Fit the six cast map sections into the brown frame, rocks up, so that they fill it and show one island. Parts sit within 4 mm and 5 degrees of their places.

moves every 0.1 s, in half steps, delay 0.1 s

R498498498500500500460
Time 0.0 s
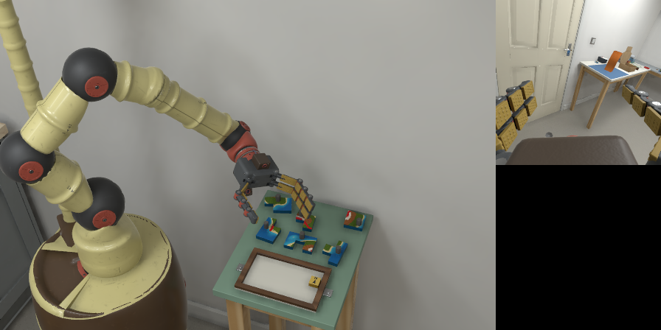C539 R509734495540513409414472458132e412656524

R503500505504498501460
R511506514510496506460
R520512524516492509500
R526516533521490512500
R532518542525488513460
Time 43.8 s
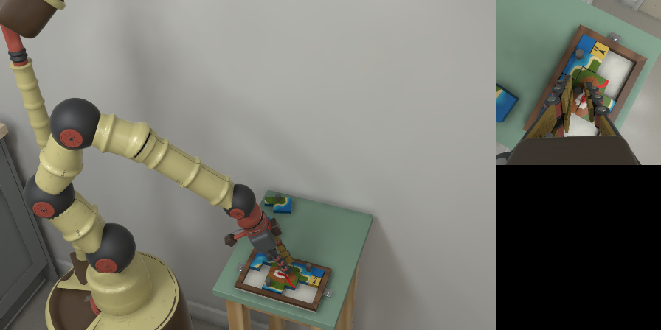C539 R511808524539592507514501401023e400682518

hold
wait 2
R498480500
R495462507
R495448532500494500500
R493448561500486502500
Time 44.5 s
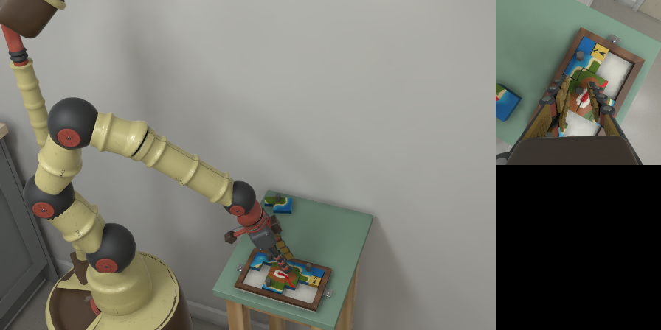C539 R510803525539592507515501401030e396681518

R497464587500474500500
R496484601500466500500
R497498605500462500500
R497498607502462502500
R497498607502460502500
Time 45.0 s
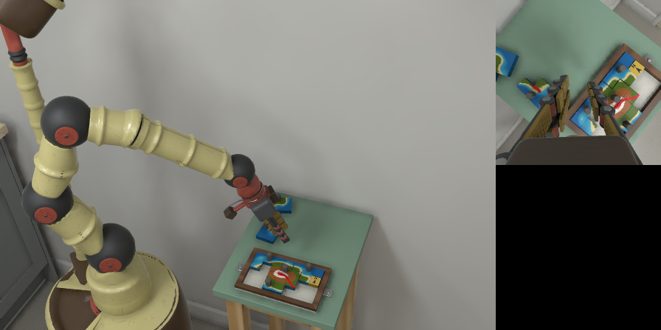C539 R509797549536592515539500408030e398680518

R497496607502460500500
R497498607502460500500
R497500607504460499500
R497506607504460499500
R498508603502462500500
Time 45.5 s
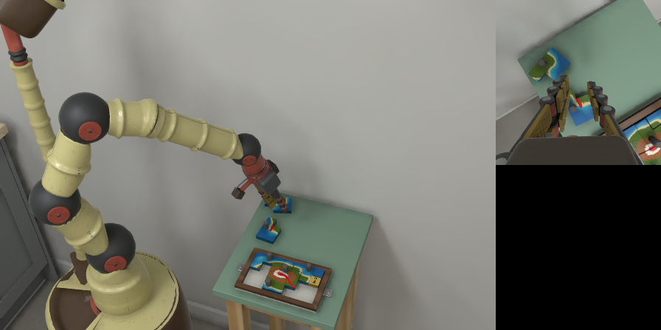C539 R509797576529592526568499427030e408681522

R496510583502470502500
R497508560502478502500
R497504533504486499500
R500502516502492500500
R499500504502496500500
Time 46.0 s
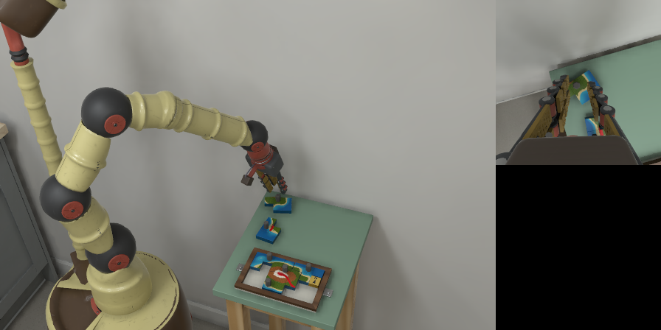C539 R508800593522592531582500442030e415682527

R500498500
hold
hold
hold
R500514500
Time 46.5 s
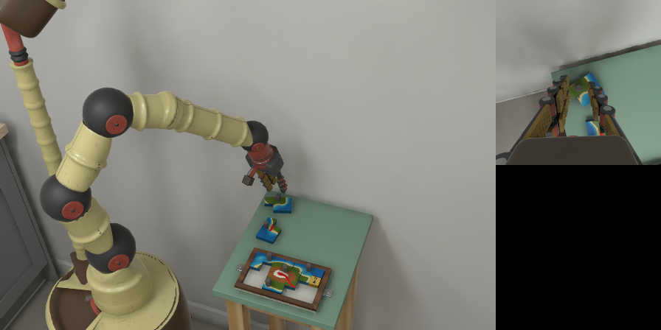C539 R508800594522592532582500443030e415682527

R500530502
R502540502
R502534502
R500526500
R498514498
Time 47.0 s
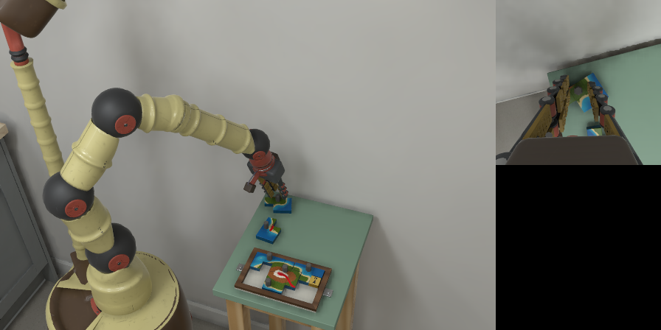C539 R509809595522592532582500443030e420685530

R500502498
hold
hold
R500496498502500500470
hold
hold
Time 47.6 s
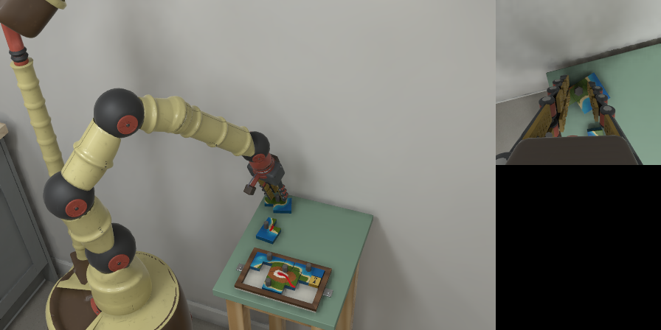C539 R509810595522592533582500443030e420685530

hold
hold
hold
hold
hold
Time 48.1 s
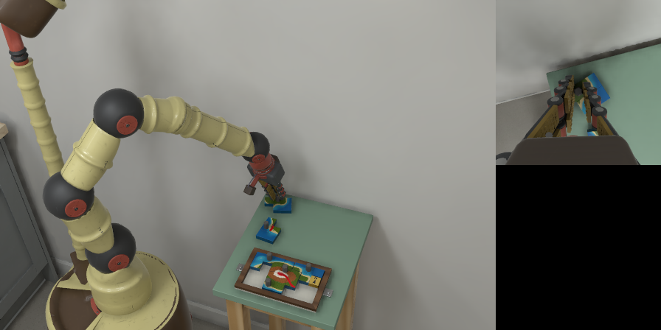C539 R509810595522592533582500443013e420685530

hold
hold
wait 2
R499492496
R499486496
R499478496
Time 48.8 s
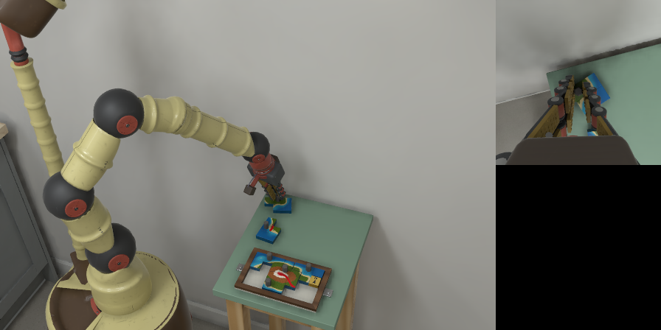C539 R509809595522592533582500443013e420685529

R500476498
R500482498
hold
hold
R500478498500506500500
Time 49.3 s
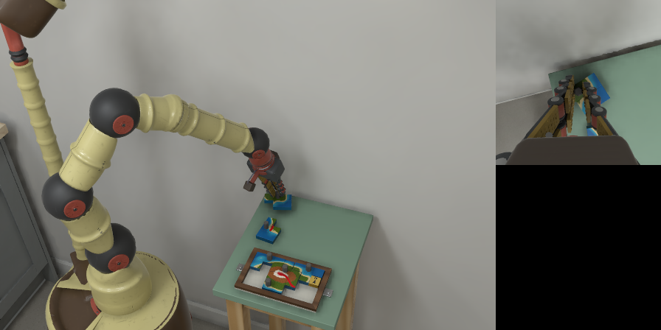C539 R509806595522592533582500443013e418684529

R499460494500512500500
R497446486500522500500
R494450475500532500500
R491460461500538500500
R489476451500540502500
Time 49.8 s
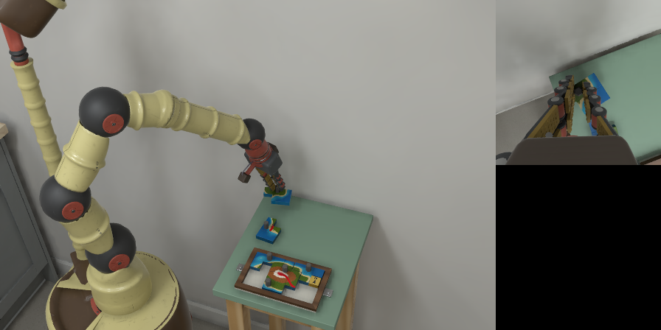C539 R508797592528592528571500429013e410680524

R490486445500540502500
R489494443498540500500
R489498441498540500500
R487498439498540500500
R487496439500540500500
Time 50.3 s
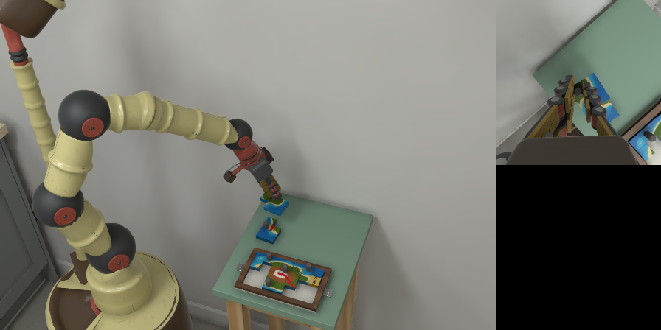C539 R505795578535592517541501409013e402679520

R487496439500540500500
R489498441498540500500
R489498441498540500500
R489498443498540500500
R487496441498540500500
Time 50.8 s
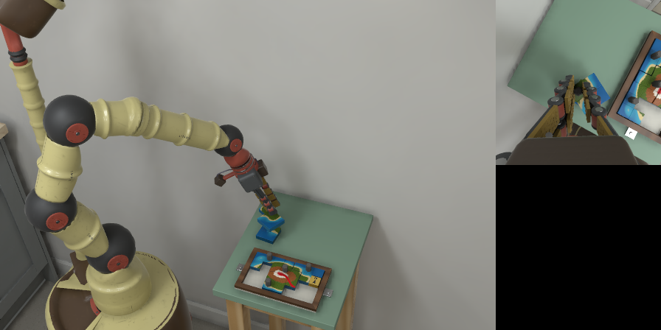C539 R503795563539592504507501400013e396680516

R487498441498540500500
R489498439500540500500
R489498441500542500500
R487496441500540500500
R487496441498540500500
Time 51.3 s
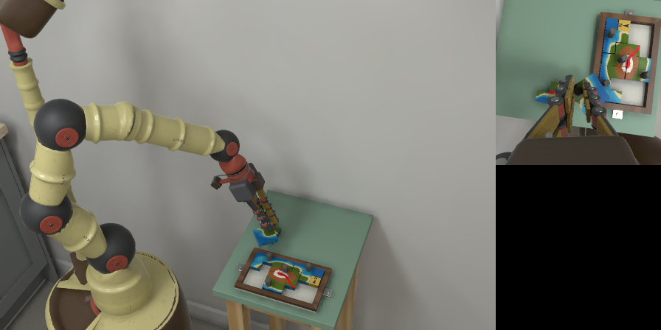C539 R500795550537592491474501403013e393680515

R487496441498540500500
R489498441498540500500
R489498441498540500500
R487498441498540500500
R487502443500540500500
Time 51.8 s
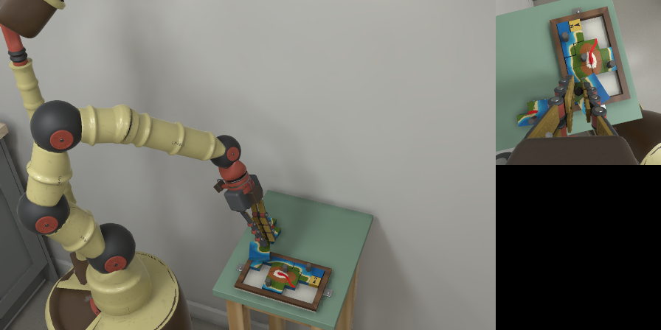C539 R497795533531592477439500421013e391681515

R489516449500538500500
R490530457498534500500
R494532471498520500500
R497528486
R497516495
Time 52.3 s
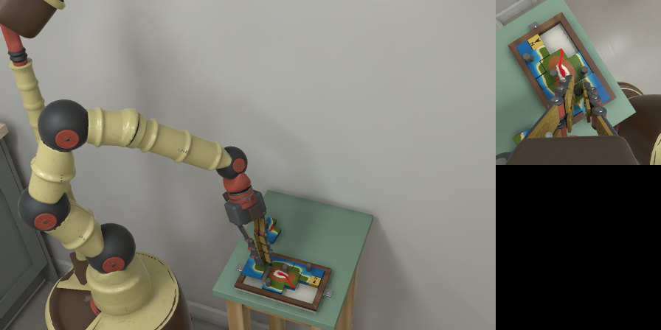C539 R495801523523592469420500439013e395682517

R497508497
hold
hold
hold
hold
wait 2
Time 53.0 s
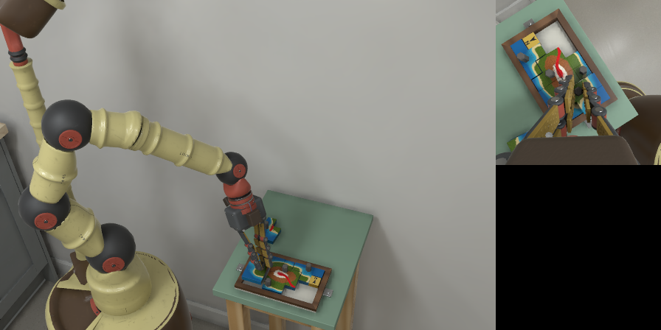C539 R495803523523592469421500439013e396682517

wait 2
R500498498
R500500498500500498500
R500504498
R498508498
R498508498
R498508498
R500508500
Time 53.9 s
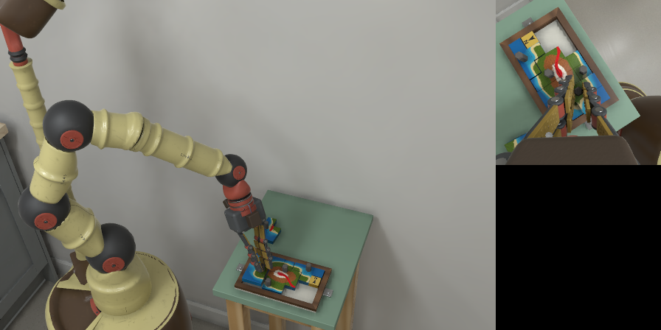C539 R495805523524592469421500439013e397683517

R500508500
R500508498
R498508498
R498506498
R498502498
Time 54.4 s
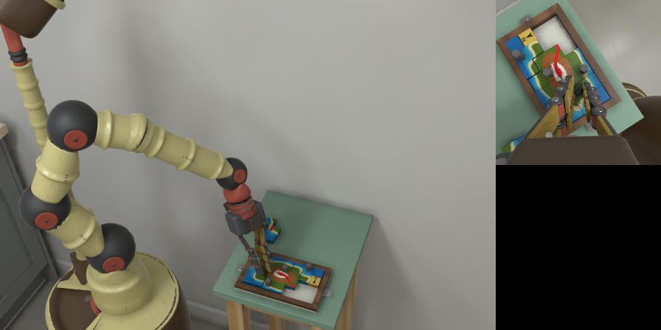C539 R495808523524592469421500439013e398683518

hold
hold
R500498498500500500517
hold
hold
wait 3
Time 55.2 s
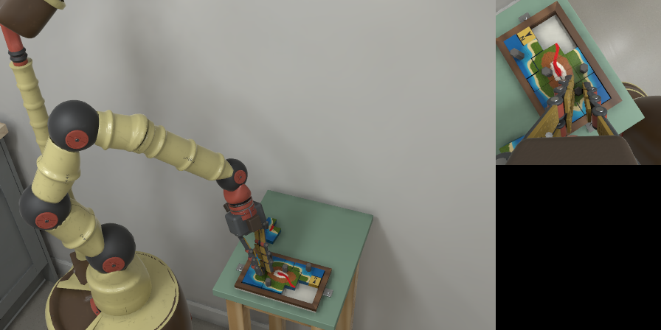C539 R495808523524592469421500439016e399683518

hold
hold
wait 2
R498482500
R497464507
R498446527500496500500
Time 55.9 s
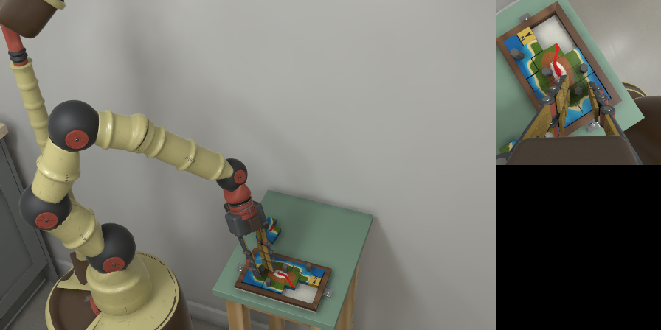C539 R495806523524592469421500439030e397683517

R501442551500490500500
R505458577502482502500
R506482593502474502500
R506496601502470502500
R506500603503470503500
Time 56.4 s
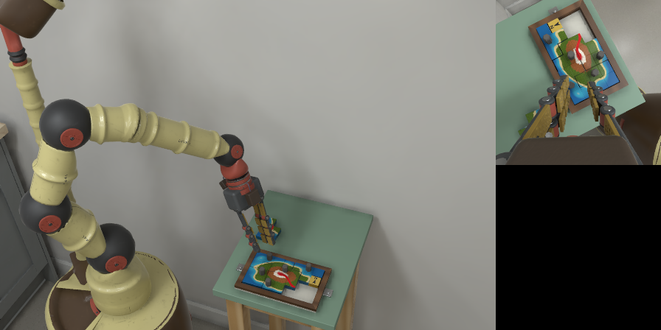C539 R496797541528592473430501428030e397681517

R505506603503470503500
R506510599502470502500
R505512579502474502500
R504510556502482502500
R501508533502488502500
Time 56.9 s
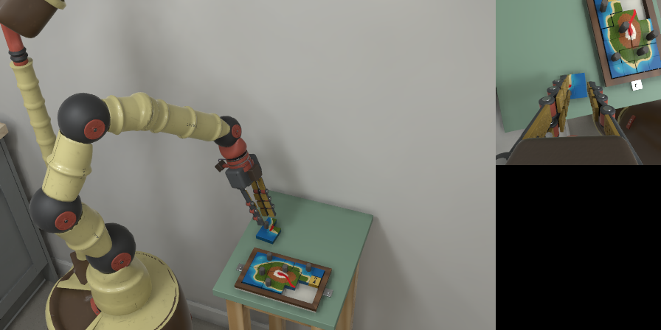C539 R497799565532593481449499414030e405682523

R499504515
R498500502
hold
hold
R502516498502498500500
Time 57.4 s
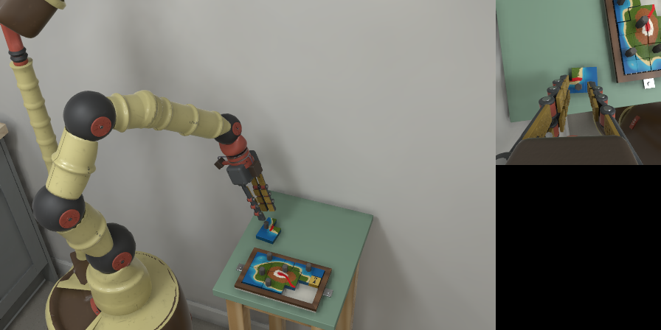C539 R497800568532593482453500412030e406682523

R505532495
R505542493
R505538495502500500500
R501528496
R499514496
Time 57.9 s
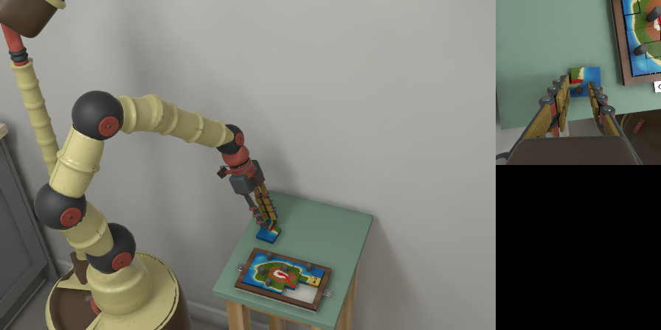C539 R499809567532593484453501412030e409683526

R500502498
hold
hold
R500498498500500500470
hold
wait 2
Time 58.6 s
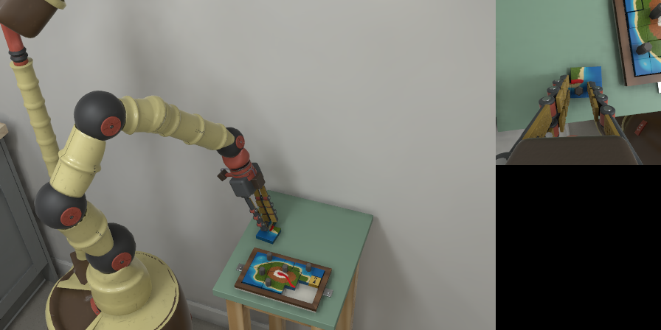C539 R499811567532593484453501412029e411684527

hold
hold
hold
hold
hold
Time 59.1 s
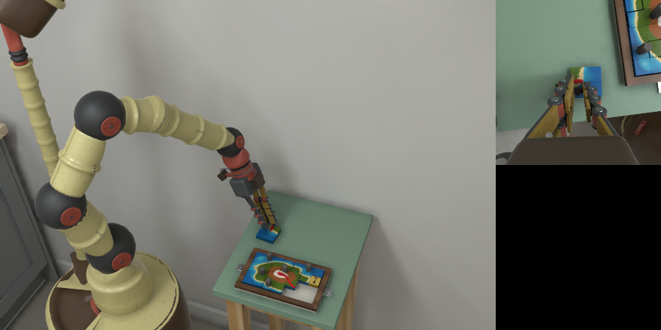C539 R499811567532593484453501412013e410684527

hold
R498490498
R498484498
R499478496
R499478496
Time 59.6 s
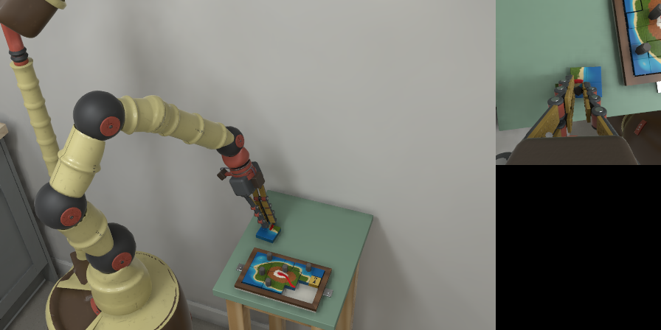C539 R499809568532593484453501412013e410684526

R500484498
R500492498
hold
hold
R499482496500492500500
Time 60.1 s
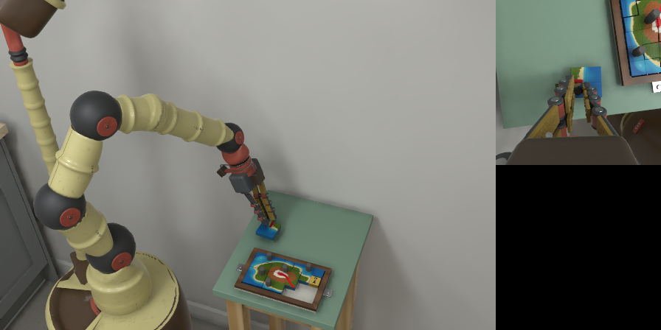C539 R499807567532593484453501412013e409683525

R500466492500484500500
R504454481500472500500
R507454468500466500500
R510464455500462500500
R515474448500462500500
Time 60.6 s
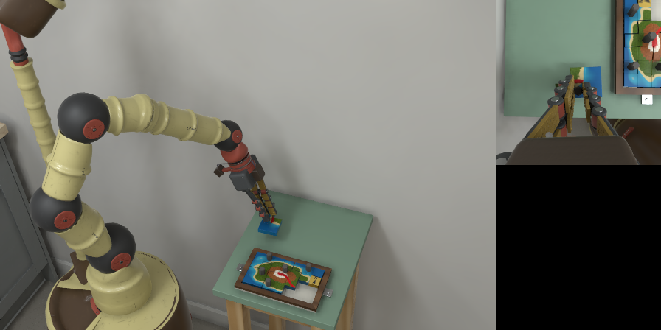C539 R500798563535593491473501404013e400680518

R518488443498460500500
R518492441498460498500
R516496441498460498500
R516494441498462498500
R515498439498462500500
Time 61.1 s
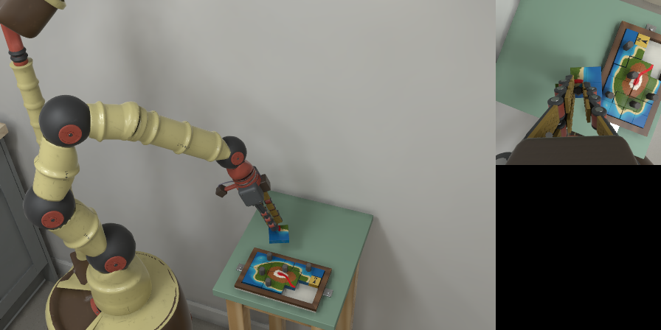C539 R505796549536593504508501400013e395679517

R518498441498460500500
R518498441498460500500
R518496441498460498500
R515496439500460498500
R515498439498460500500
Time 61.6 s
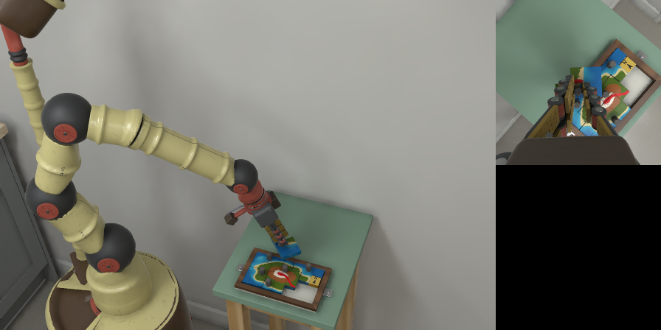C539 R510796534533593517542501409013e398679518

R516498441498460500500
R516498443498460498500
R516498443500460498500
R516498441498460500500
R516502443498460500500
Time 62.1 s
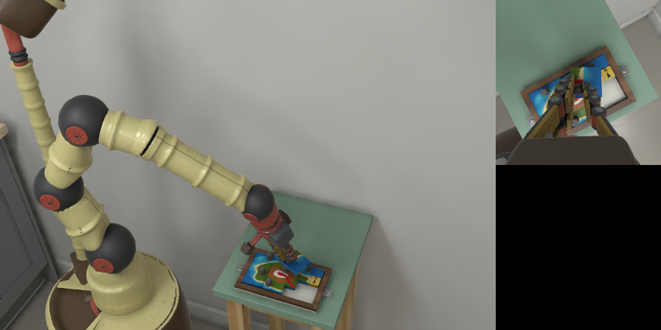C539 R514796519525593527572501430013e409680516

R516506443498460500500
R513514448500462498500
R510524455500464498500
R506528470500474500500
R503524485498486500500
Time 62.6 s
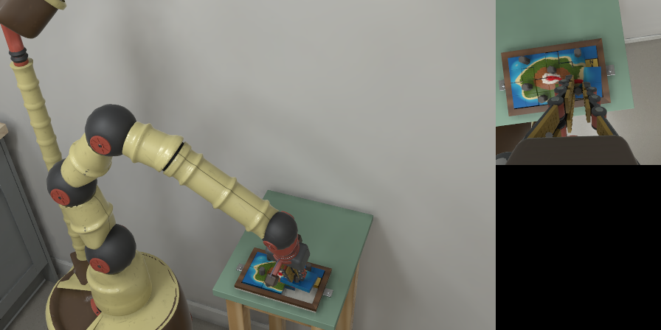C539 R519800506515593534591501459013e424684509

R499514496
R496506501
hold
hold
hold
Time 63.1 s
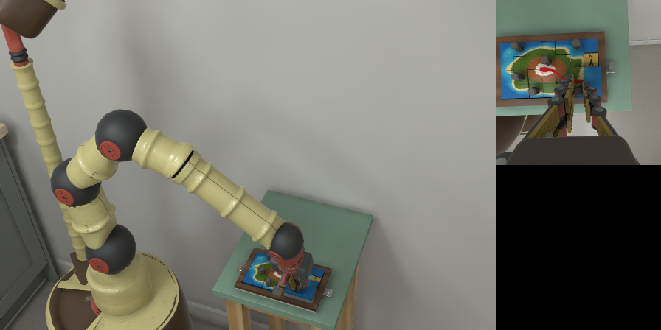C539 R519804505514593534592500462013e425684509

Re498516500
hold
hold
R498498500500498500500
R498500502
